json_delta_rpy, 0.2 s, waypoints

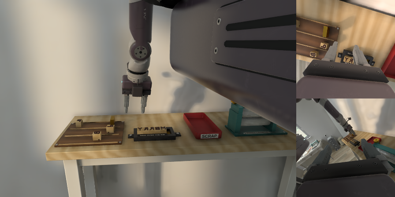R 289 -180 1045, 45 89 -7, 83 -45 -33, 94. L 525 229 883, 28 7 -96, 0 -100 -8, 50. Base. Camera -119 276 1119, 95 -14 -29, -15 -99 -1

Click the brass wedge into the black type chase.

{"right": {"position": {"x": -0.4, "y": -0.3, "z": 0.1}, "rotation": {"roll": 0.0, "pitch": -0.1, "yaw": 0.0}}, "left": {"position": {"x": 5.8, "y": 9.6, "z": 0.1}, "rotation": {"roll": 2.5, "pitch": -1.4, "yaw": 9.0}}, "base": {"forward": 0.6, "left": -0.7, "turn_left": 0.0}}
